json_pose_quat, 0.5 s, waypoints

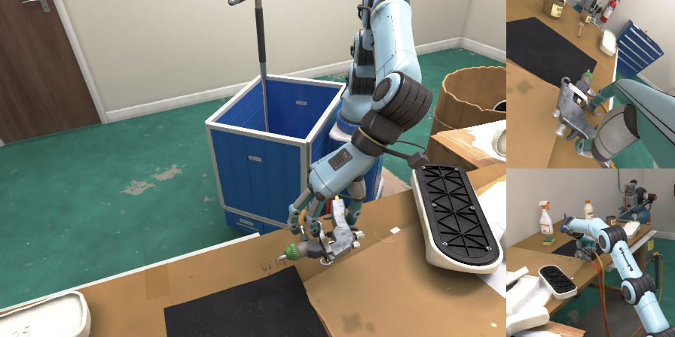R 386 -843 81, 3 3 -100, -75 -66 -4, 75, tips 20 25 149, 26 99 149, 7 135 147, -12 50 67, -26 50 60. Camera 514 -1341 604, -42 68 -60, 88 46 -9
{"arm": {"position": [0.386, -0.843, 0.081], "rotation": [0.019, -0.910, 0.413, -0.008], "gripper": 0.075, "thumb": [0.020, 0.025, 0.149], "index": [0.026, 0.099, 0.149], "middle": [0.007, 0.135, 0.147], "ring": [-0.012, 0.050, 0.067], "little": [-0.026, 0.050, 0.060]}}

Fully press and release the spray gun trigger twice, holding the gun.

{"arm": {"position": [0.386, -0.843, 0.083], "rotation": [0.017, -0.911, 0.413, -0.007], "gripper": 0.059, "thumb": [0.022, 0.070, 0.133], "index": [0.030, 0.087, 0.148], "middle": [0.007, 0.101, 0.150], "ring": [-0.012, 0.051, 0.067], "little": [-0.025, 0.050, 0.060]}}
